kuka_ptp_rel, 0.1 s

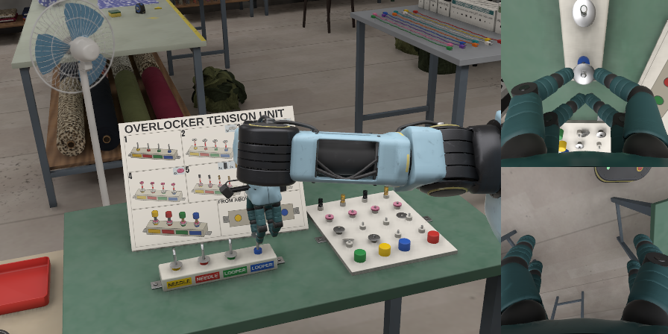R joints -2 119 18 122 -57 87 127, 360 -307 279, 0 0 -100, 0 100 0, 112, tips 19 -66 131, 19 66 131, -19 66 131, -19 -66 131. L joints 51 104 -68 105 -85 72 19, 337 527 83, 0 0 -100, 96 29 0, 21, tips 19 18 131, 19 -20 131, -19 -5 131, -19 7 131. Torso joints 721. Base. Camera -801 492 770, 90 5 -42, 3 -100 -5

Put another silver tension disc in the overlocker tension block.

L: PTP_REL {A1 -0.61, A2 -0.41, A3 -0.73, A4 -0.35, A5 -0.34, A6 -1.28, A7 -0.01}
L: GRIP(10.8)
